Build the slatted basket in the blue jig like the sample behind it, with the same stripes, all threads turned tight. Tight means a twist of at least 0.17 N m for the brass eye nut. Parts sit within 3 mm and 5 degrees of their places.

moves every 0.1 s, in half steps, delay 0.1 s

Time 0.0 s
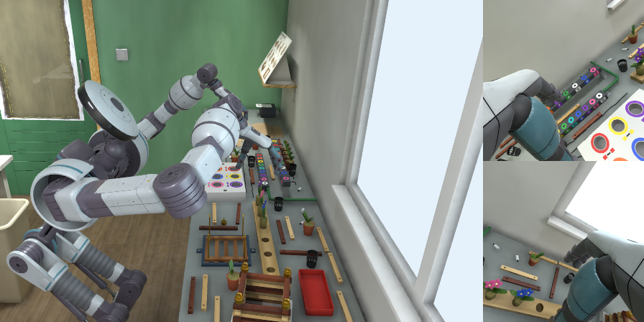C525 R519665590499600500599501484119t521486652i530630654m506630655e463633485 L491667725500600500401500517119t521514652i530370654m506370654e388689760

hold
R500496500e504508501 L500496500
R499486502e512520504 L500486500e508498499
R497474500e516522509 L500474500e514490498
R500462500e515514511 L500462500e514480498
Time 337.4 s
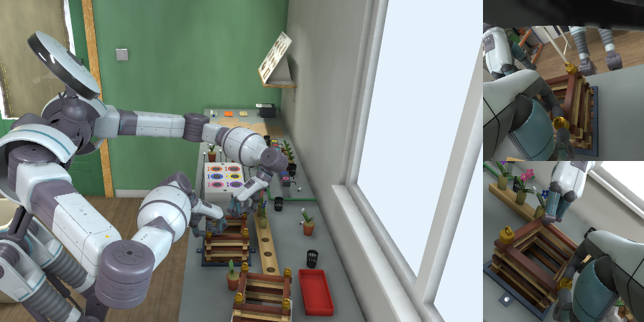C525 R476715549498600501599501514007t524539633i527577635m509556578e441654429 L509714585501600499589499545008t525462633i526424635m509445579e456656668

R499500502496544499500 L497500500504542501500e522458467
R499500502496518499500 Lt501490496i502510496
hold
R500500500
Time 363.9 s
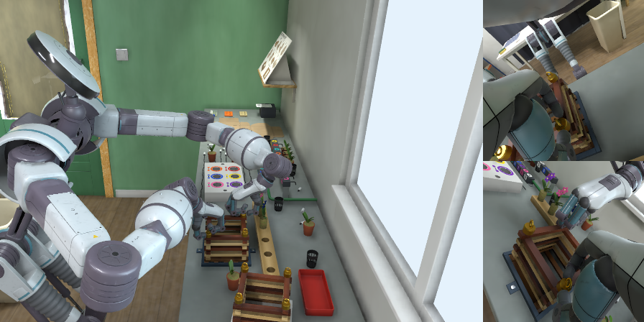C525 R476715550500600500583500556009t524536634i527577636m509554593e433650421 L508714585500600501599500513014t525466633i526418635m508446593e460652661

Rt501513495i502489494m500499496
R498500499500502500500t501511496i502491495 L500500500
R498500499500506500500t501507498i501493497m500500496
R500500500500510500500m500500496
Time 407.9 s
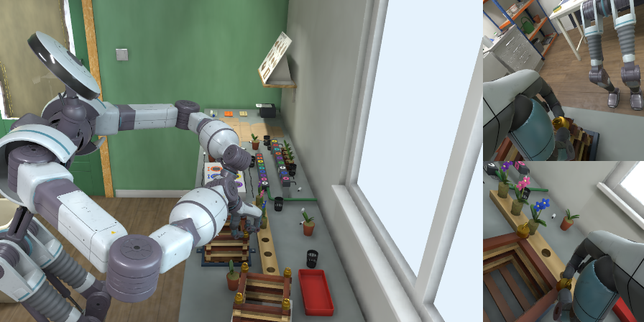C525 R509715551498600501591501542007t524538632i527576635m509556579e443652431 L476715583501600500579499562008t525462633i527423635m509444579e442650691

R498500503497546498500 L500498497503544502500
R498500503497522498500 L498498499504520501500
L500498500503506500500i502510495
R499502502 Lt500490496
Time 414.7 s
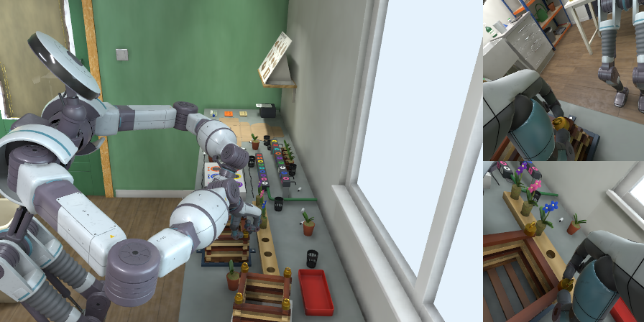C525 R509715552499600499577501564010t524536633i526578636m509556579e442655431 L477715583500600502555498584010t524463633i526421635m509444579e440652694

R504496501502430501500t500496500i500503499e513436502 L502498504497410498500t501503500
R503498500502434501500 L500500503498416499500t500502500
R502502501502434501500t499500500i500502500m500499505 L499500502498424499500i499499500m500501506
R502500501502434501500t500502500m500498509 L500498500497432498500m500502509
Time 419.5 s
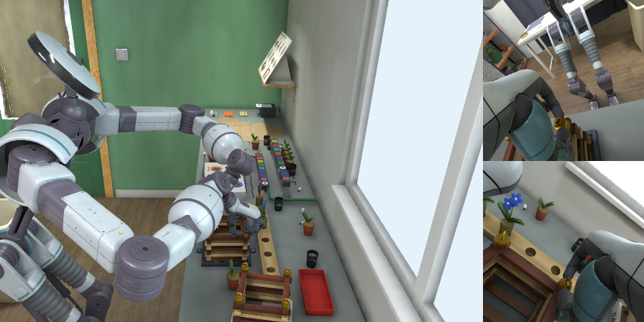C525 R509715551500600500599500516007t523539633i526576635m509556579e446657436 L476714583500600500592500538007t525462633i526424635m509444578e448652683

hold
R502502501499494502500t502505498i501496498 L500502500500496500500t500495498i501505498
R502502501499484502500t500501500i500499500 L500500500500486500500t500501500i500501500
R502502501499456502500t500499500i500501500 L502500501500454500500i500499500
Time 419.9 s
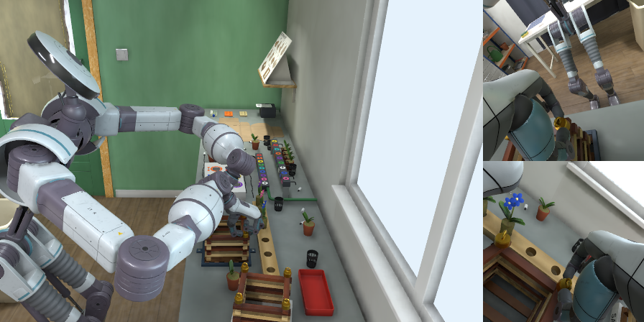C525 R509714551500600500598500519007t523538633i526576635m509556579e446656436 L476714583500600501591499541008t525462633i526424635m509444578e448652683

R502502504500430500500e478476466 L502500501500424500500e454500563
R500500503500420500500t500499500i500501500 L502500504498410499500t500500499i500499500
R503498500500422500500t500499500i500501500e490464480 L502500504498406499500t501501500i500499500
R504500501502428501500t500496501i500503500 L502500504498408499500t501503501i500497500
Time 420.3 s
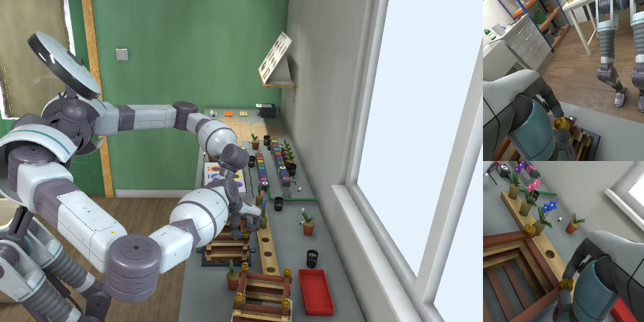C525 R509715552499600499578501563010t524536633i526578635m509556579e443652431 L477714583500600502557498582010t524464633i526422635m509444578e440652693

R504500501502432501500t500496500i500503499e503478500 L500500503498412499500t500504500i499497499e441482561
R503502500502434501500t500498500 L500500503497416498500t500502500
R502498501502434501500t500501500i499501500m500499505 L500500503497422498500t499500500i500498500m500501506
R499502502500432503500m500500507 L499500502498428499500m500502509
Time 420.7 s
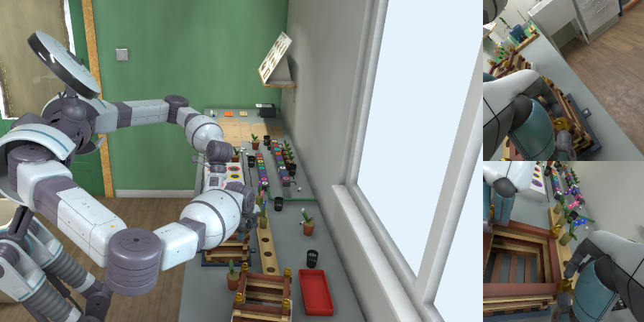C525 R509715552500600499539501592015t523533633i526581634m509556579e443648430 L477714583500600502497498600015t525467633i526419635m509445579e428649706

R500500503502428501500i500501501m500500507e530506534 L499500502498432499500m500501511
R500502503500422500500m500500507 L500500503497436498500t500499500
R500500503499418502500t501500500m500499506 L500500503500436497500m500499505
R499500504498412503500m500499505e548514573 L500498503500432497500
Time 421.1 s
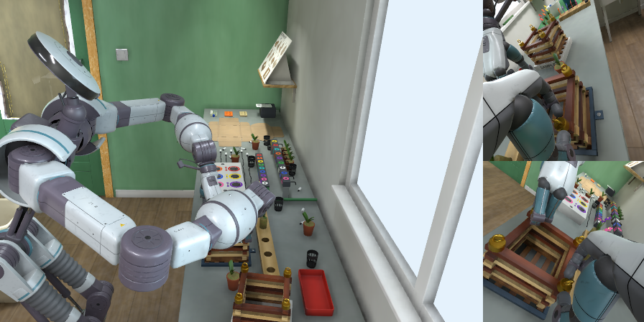C525 R509715552501600500485500599014t523534633i526582635m509555588e448650437 L477715584499600501450499586014t524466633i526418635m509446590e422648711

R500500503499406502500 L499500502500428497500
R500498503499402502500m500500502e554498589 L499500502501420498500
R496502502496402502500 L499500502501414498500
R498498503496398502500e549486595 L499500502501406498500
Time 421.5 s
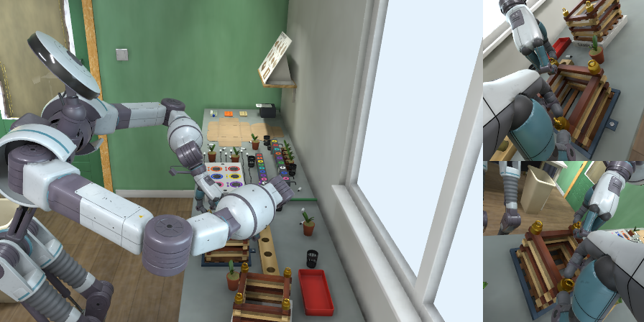C525 R509715553500600501426499567014t524534633i526582635m509554593e458653453 L476714584499600500412499547014t524466633i526418635m509445592e423654709

R498500503497396500500 L499500502502400497500
R499498502497408500500e534478579 L497500500502410497500
R498498499496430502500e526460559 L498498499504430498500
R498496499497458500500e518458536 L498498499504458498500
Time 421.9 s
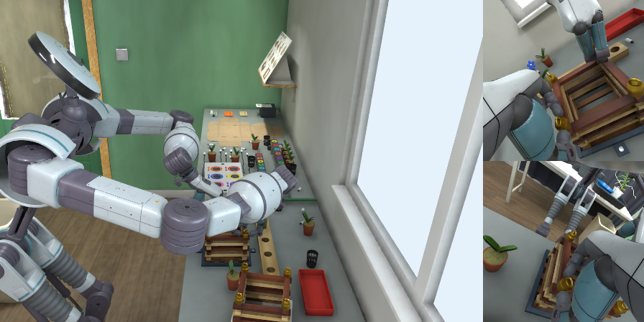C525 R509715553500600501400500505014t524534633i526582635m509554593e466650470 L476714585500600499402500483014t524466633i526418635m509445592e434664696

R497500500497482500500 L497500498503482500500
hold
hold
R500502500498506499500i500499500 L502502501503506500500
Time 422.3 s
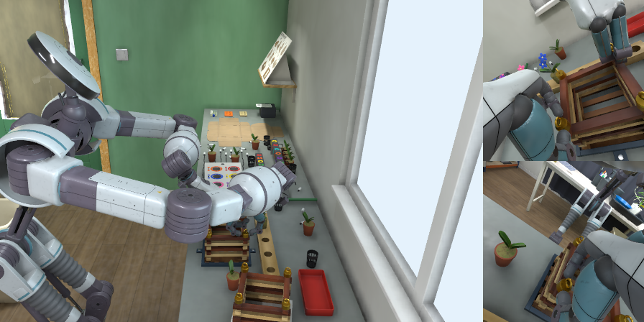C525 R508714553499600500400499492014t524534633i526582635m509554593e469645475 L476714584501600500405501470014t524466633i526418635m509445592e438667690

R500502500498512499500t500504500i500496500 L502504501503512500500t500496500i500504500
R500500500500520500500t500505500i500495500 L500502500502520501500i500505500
R500500500500532500500i501495500 L500500500502532501500t500501500
R503500500500560500500t500500499i500499499e481506454 L503500500500558500500t500501500i500501500e460466555
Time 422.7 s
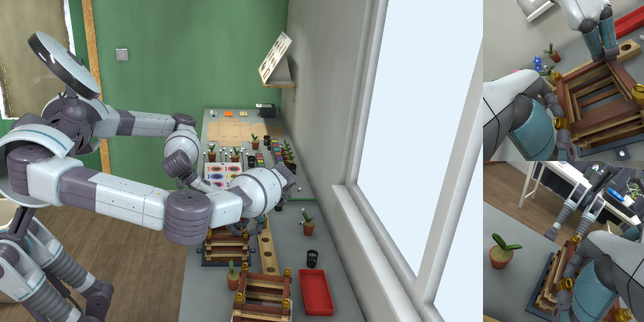C525 R508715553500600499400500504009t524537634i526578636m509554593e468645473 L476714584500600502402501481010t524464634i526421635m509445592e437666692

R503500500501588498500t501506496i501494496m500500497 L503502500499584502500t500494497i501506497m500500498
R501500498501604498500t502513493i502488493m500499496e458508408 L500498500499596502500t501486494i502511494m500501496
R502500497503606500500t502515493i503485492m500499496 L500498500497596500500t502483493i503514493
R502498497504604498500i503487494m500500496e446498401 L503498500496588502500m500500496e459456547
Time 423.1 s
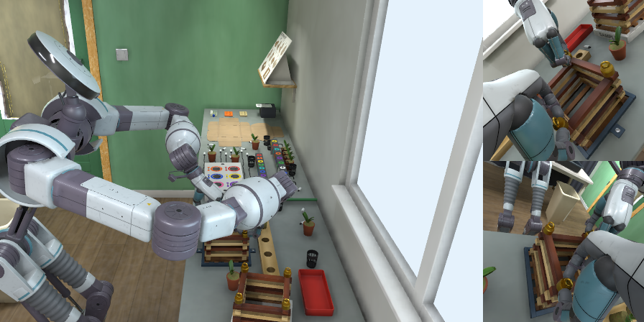C525 R509715553500600498422501563006t523538632i527577634m509554590e463647460 L476715584500600504408499540007t525462632i526423634m509446589e427658704

R502500497504600498500t503516494i503485494m500500496 L503498500496580502500t501484494i503516493m500500496
R501500496504594498500m500500496e447482417 L503498500496574502500t501484493m500500496
R501500496504588498500m500500496 L501498498498570503500m500500496
R500500497504582498500t504514494i501487494m500500496e460470443 L501500498499568502500t501485494i502514493m500500496e515466493
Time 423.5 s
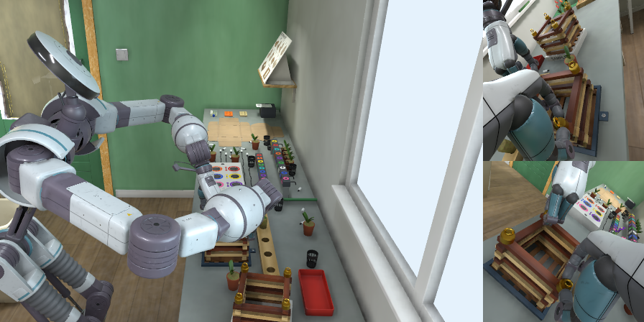C525 R509714552499600498483502598006t522539633i528576635m509554585e453645442 L477715584501600502445499584006t525461633i527423635m509446585e422650711

R501500498504574498500t505512495i501488495m500500496 L502500497499568502500t501487494i502513493m500500496
R501500498504568498500t505511495i501490495 L502500497500570503500t501488495i502512494m500499497
R498502499501562498500t505510496i501492496m500501498 L502500497500574503500t501489495i502511494m500499498e535520469
R496502499501560498500t505508497i500494497e484496481 L501500498500578503500t500490496i502510495m500498498
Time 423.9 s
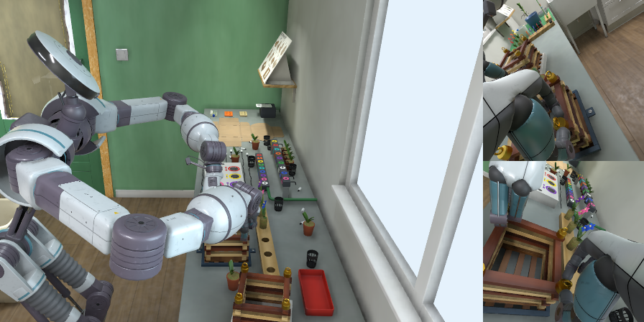C525 R510714552499600499535501594006t521538633i527575635m509554580e446639433 L477715584501600502494498600007t525462633i526423635m509445580e426646708

R496504499501562498500m500502498e485536487 L500500497500582503500m500499499
R497504500501566498500i500495498e488564493 L499498494502586504500
R497504500498572499500t506507497e494580505 L499498494502592504500
R497504500498582499500e502586521 L499498494503598502500
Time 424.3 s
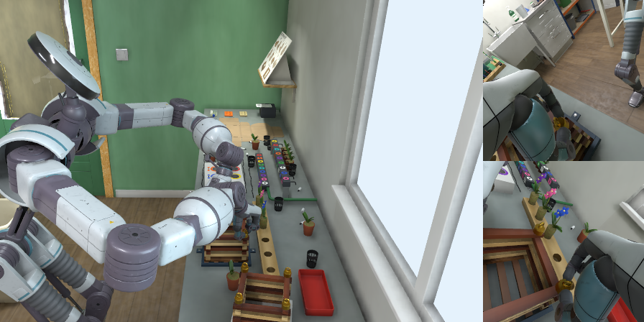C525 R509714551499600500574501568007t522538633i527575634m509556578e443644430 L476715583501600501552499585008t526462633i526424635m509444579e435650699

R497504500500582497500t505508497 L498498496502590501500
R497504500498570496500t504509497 L498498496503570502500
R498504503497546498500t505510497i501494498 L500500497504546501500
R499504504497520498500 L498500499
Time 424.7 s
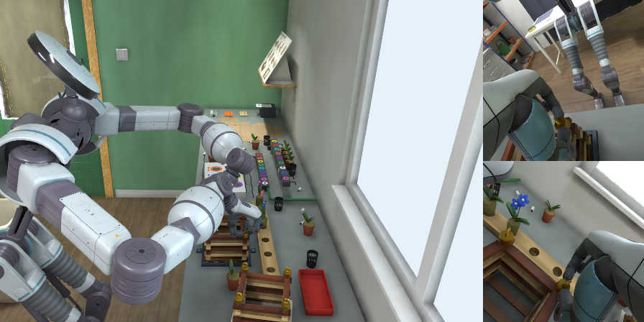C525 R509714551499600501598501521007t523538632i527575634m509556578e444657434 L476715583500600500590500543008t527462633i526424635m509444579e446652685

R500504503498506499500t505511496i501492497 Lt498491496
L500500500502502501500
hold
Rt505510497i501493498
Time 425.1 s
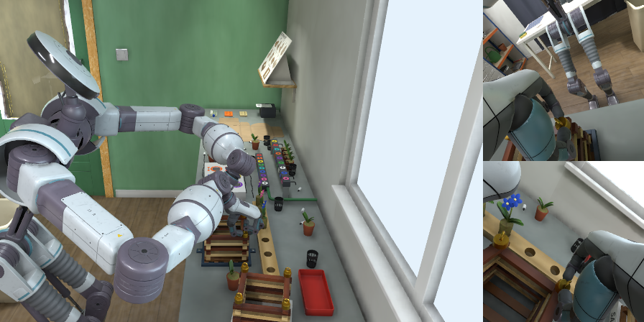C525 R509714551500600501599500516007t523538633i527575634m509556578e446658436 L476715583500600501593499538008t527462633i526424635m509444579e448651682

R502500501500500500500
hold
hold
hold
R500500500500500500500
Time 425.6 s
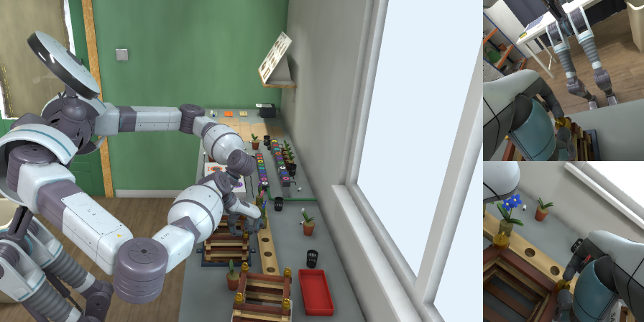C525 R509714551500600501599500516007t523538633i527575635m509556578e445658436 L476715583500600501592499538008t527462633i526424635m509444579e448652682

hold
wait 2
R500500500500500500500
hold
hold
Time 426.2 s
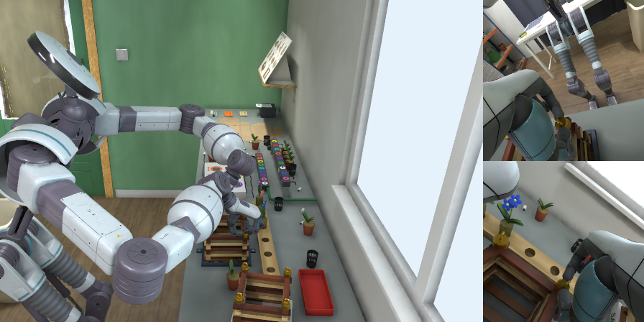C525 R509714551500600501599500516007t524538633i527575635m509556578e445658435 L476715583500600501592499538008t527462633i526424635m509444579e448652682

hold
R500504503497496500500t504508497i501495498 L500500500500496500500t498493497i502508496
R501506506497486500500t501503499i500498499 L500500500500486500500t499497499i501503499
R501506506497458500500t500499500i500501500 L500500500500462500500t500501500i499500500
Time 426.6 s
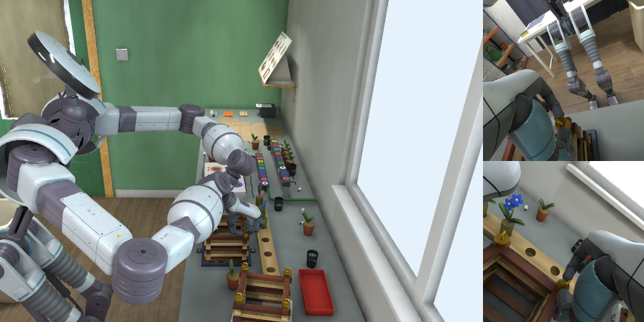C525 R509714551500600500598500519007t524538633i527575635m509556578e445658435 L476715583500600502591499541008t526462633i527424635m509444579e448652683

R501506506499430502500 L502500501500438500500i499499500e462500552
R502504504499420502500t500499500i500501500 L502500501498424499500i500499500
R502504501502420501500t500499500i500501500e493456480 L500500503498420499500t500501500i500499500e444496566
R503504500502430501500t500497500i500503500 L500500503498426499500t501503500i500497499
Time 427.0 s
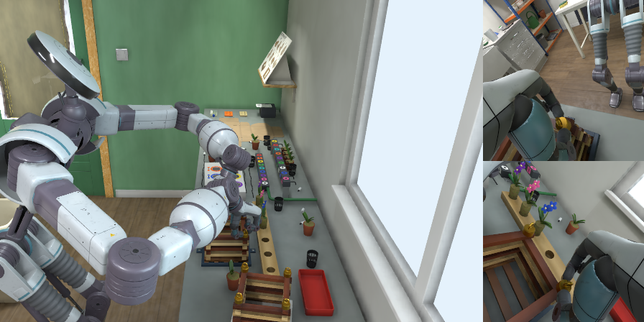C525 R509714552500600499577501563009t524536633i526577635m509556578e442654431 L477715583500600502564498577011t526464633i526422635m509444579e441652691

R504500498502446501500t500495501i499506500m500499504 L500500503498442499500t501503500
R501502498502466501500m500499507 L500502500498462499500
R503500500502484501500t500499500m500500507 L500500500498482499500t499500500i499498501m500501505
R500500500502496501500t500502500m500500508 L500500500t498499500m500502509
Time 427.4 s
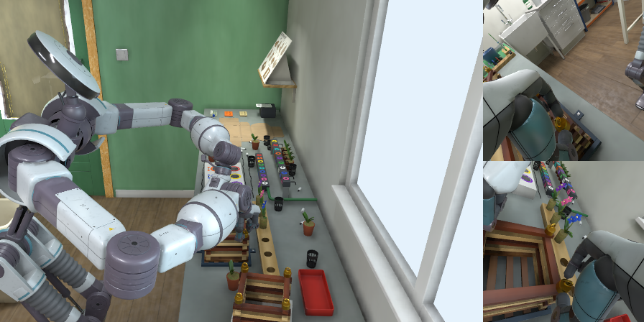C525 R509714552500600499552501586017t524532634i526582635m509555583e442649430 L477715583500600502531498595015t527467633i526419634m509444579e433651701

R500500500i500499500m500500507 Lm500502509
Rt500502500i500499500m499499506 Lm500500507
hold
Lm500499503
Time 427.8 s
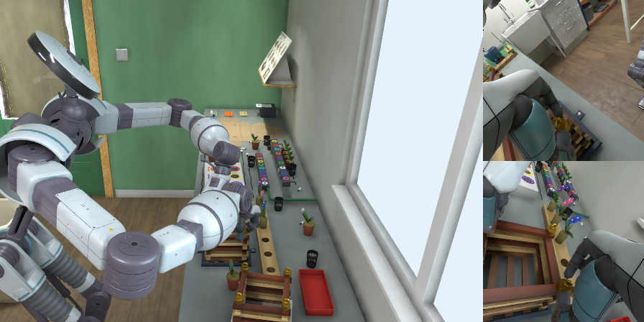C525 R509714552500600500551500586014t524534634i526582635m508555592e442649430 L477715583500600502530498595014t525466633i526418635m509446589e432651701

Rm500500501
Lm500500502
R499502502
hold
hold
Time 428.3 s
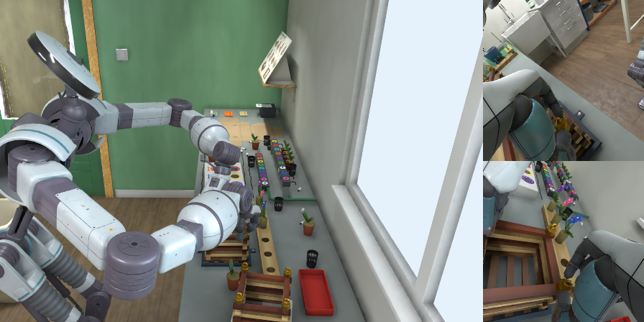C525 R509715552500600500551500586013t524534634i526582635m508554593e442650430 L477715583500600502530498595014t525466633i526418635m509445592e432651701

R498500499500504500500t500501500i500498500 L500500500498504499500t499498500i500502500e503492500
R498500499500510500500t500505500i500495500 L500500503498508499500t499495500i500505500e503494500
Ri501495500 L500500503500508500500i501505500
R500500500500504500500t500499500i501495500 L500500500t500501500i501505500
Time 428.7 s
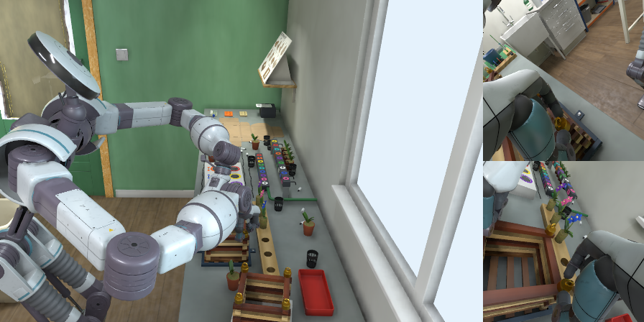C525 R509715552500600500554500584011t524536634i526580636m508554593e442650430 L477715583501600501533499594011t524465633i526420636m509445592e433650701

Rt500498499i500499499 L500500500500502500500t501499499i501503498
R499502502500502500500t501505497i501494497m500500498 L500500500500502500500t501492496i501509495m500500497
R499502502500504500500t501513494i502488493m500499496 L500500500500502500500t501484493i502514492m500501496
R500500500500504500500t502517493i503484492 L500500500499504502500t502484493i503515492
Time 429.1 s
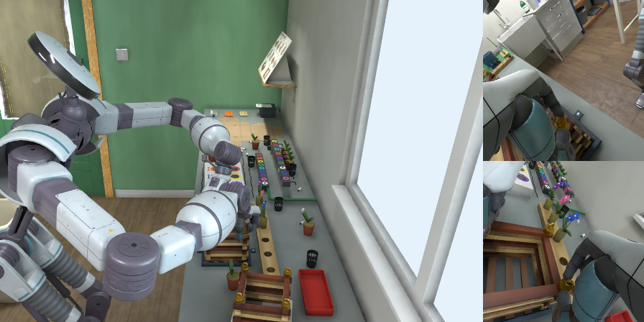C525 R509715552500600500556500583009t524536633i526577635m508554593e442650430 L477715583501600501535499593008t525463633i526423635m509445592e433650701

R500498500500506500500m500500496 L500500500499508502500t502483493i503516492m500500496
R500498500500514500500t502517494i503484493m500500496 L498500499500514500500m500500496
R498500499500532500500t502517493m500500496e500498500 L498500499500532500500t501484494i503517492m500500496
R500500497500548500500t503517493i503484492m500500496 L498500499500548500500m500500496
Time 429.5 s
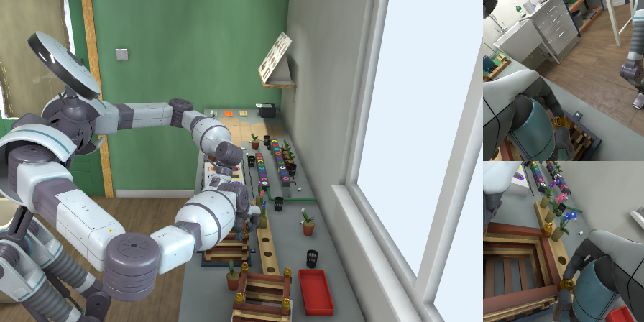C525 R509715552499600500561500579006t523538633i527575635m508554587e442650429 L477715583501600500541499591006t525461632i526423635m509446586e434651700

R500500497500556500500m501500496 L498502499500556500500
R500502497500558500500 L498502499502558501500m500500496e540500452
R498502499498558499500m500500497 L498502499503560500500
R498502499498556499500 L498502499501558498500
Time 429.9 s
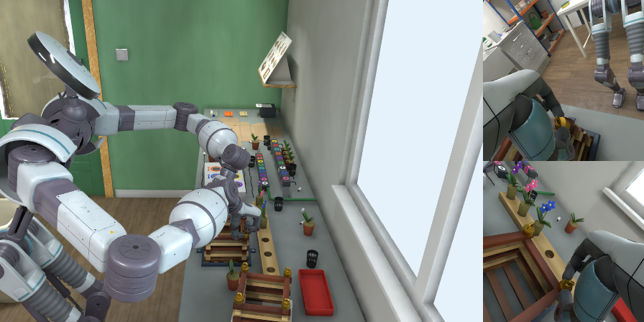C525 R509715552499600500586501551006t522538633i527576635m509554582e443652431 L477714583500600500572500569006t525461633i526424636m509446582e441652692

R500502500500548500500m500501498e521512525 L497502500502546501500m500499498e528496461
R500500500500534500500 L497502500502532501500
R500500500498518499500t506517493m500502498 L498502499502518501500
hold
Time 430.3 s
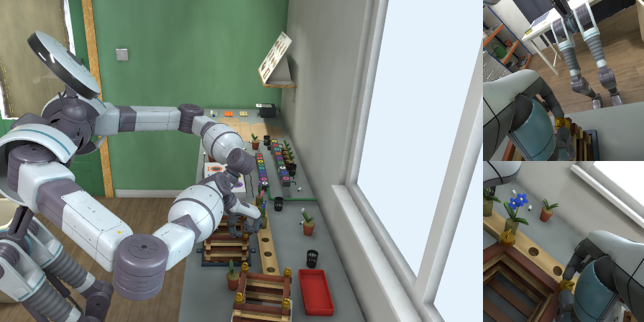C525 R509715551500600501598500519007t521538633i527575635m509555580e446655435 L476714583501600500591499541007t526462633i526424636m509445579e447652684

L497502500500502500500
R500502500499502502500
hold
hold
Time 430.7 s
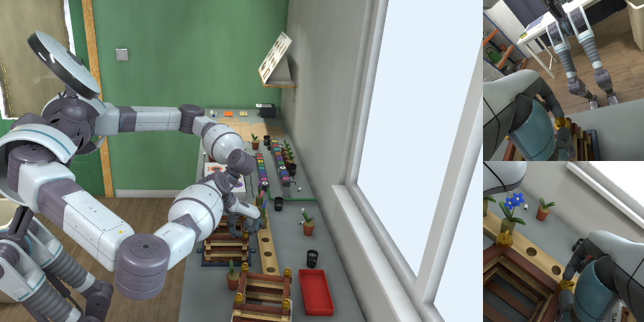C525 R509715551500600500599500516007t521538633i527576635m509556578e446655436 L476714583501600500592499538007t526462633i526424636m509445579e448652683

R500500500t505513495i502488494 L500500500500494500500t499488495i502513493m500499500
Rt502504498i501496498 L500500500500484500500t500496498i501505498m500499500
R500500500t500499500i500501500 L500500500500456500500t500501500i500500501m500501500
L502500501500428500500i500499500m500501500e456498560
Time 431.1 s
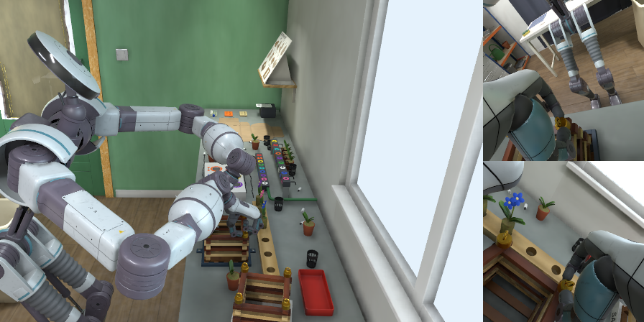C525 R509715551500600500599500516008t521538633i527576636m509556578e447655436 L476714583501600501590499543007t526462633i526424636m509444579e447652684

Rt500499500 L502500504498414499500t501500500
Rt500499500i500501500 L502500504498414499500t501501500i500499499e441492571
Rt500497500i499503500 L502498501497428500500t501503500i500497499
Rt500495500i499504499 L500498500497446500500t500504501i499496500
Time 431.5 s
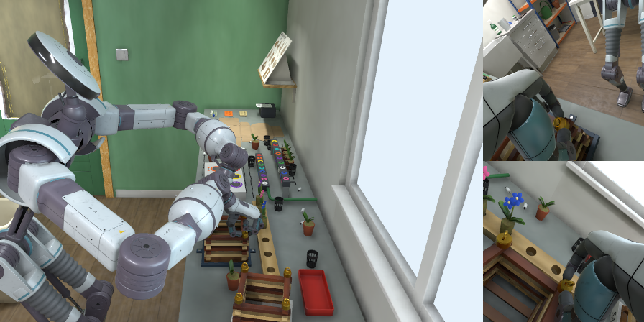C525 R509715551500600500599500516010t521536633i527577636m509556578e447655436 L477715583501600502553498585010t526464633i526422636m509445579e437651697

Rt500496500m500500501 L500500500497470500500t500502500
Rt502500500i500503500m500499506 Lt499500500i500498500m500501506
Rt503502500m500500507 Lt498499500m500502509
Ri500501500m500500507 Lm500501509
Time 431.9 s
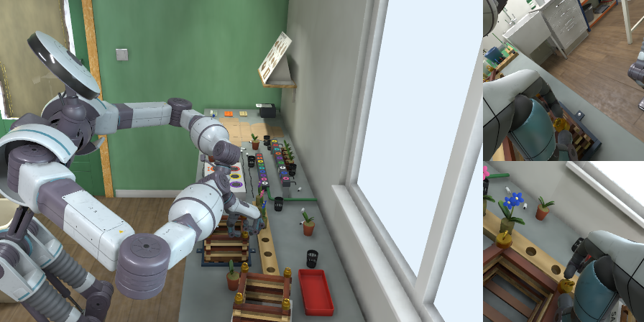C525 R509715551500600500599500516016t521532633i526582635m509556580e447655436 L477714583500600501530499595015t526467633i526418636m509446580e432651702

Rm500500507 Lt499498500i500502500m499499509
Rm500499506 L500502500500504497500t499495500i500505500
Rm500499505 L503502500500510497500
Lt500499500i501505500
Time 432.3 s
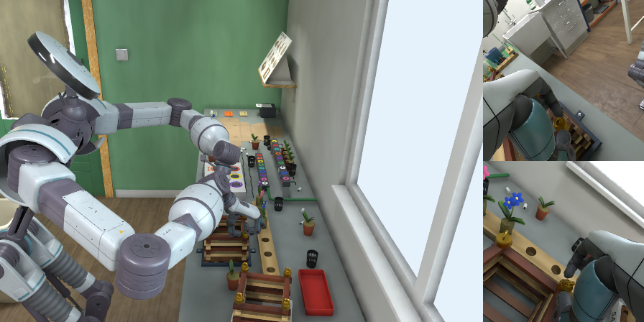C525 R509715551500600500599500516015t524534633i526582635m509555590e447655436 L477714583501600500531499595011t524465633i526420635m508446592e432651702

L501500498500504500500t500502500i500501500
L500500500500502500500t500496497i501506497m500500498
L500500500500502500500t501488495i502512494m501501496
L500500500500502500500t502483492i503516491
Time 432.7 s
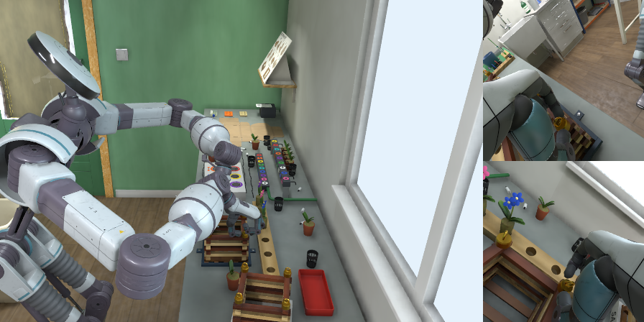C525 R509715551500600500599500516014t524534633i526582635m509554592e447655436 L477715583501600500535499594009t524464633i526423635m508446592e433651701

L500500500500504500500i503515492m500500496
L500500500500508500500t502484494i503517492m500500496
L500500500500514500500m500500496e510496490
L500500500500532500500m500500496
